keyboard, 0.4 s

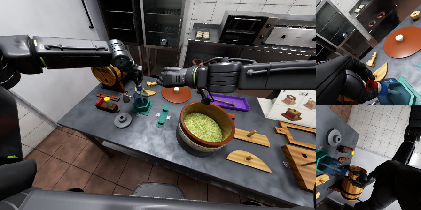R 34 245 349, -18 47 86, -98 0 -20, 36, tips 12 6 104, 13 73 105, 5 37 62, -8 34 56, -18 32 50. L -102 339 461, -1 100 -3, -30 -3 -95, 16, tips 12 -22 104, 20 -50 105, 5 -52 106, -9 -36 47, -18 -36 43. Base. Head 3 49. Camera 547, 0 75 66, 100 0 0

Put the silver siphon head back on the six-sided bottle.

L> f1 x15
